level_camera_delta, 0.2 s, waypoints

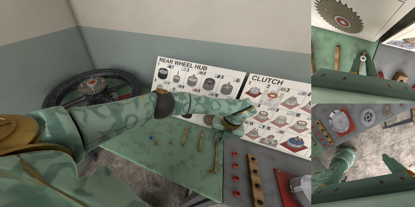R 522 189 -167, 0 100 1, 82 1 -57, 110. L 297 513 277, 0 100 1, 92 0 -38, 17. Base. Head 35 45. Camera 530, 0 71 71, 100 0 0

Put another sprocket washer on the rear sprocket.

L500494499500500500493 E499500
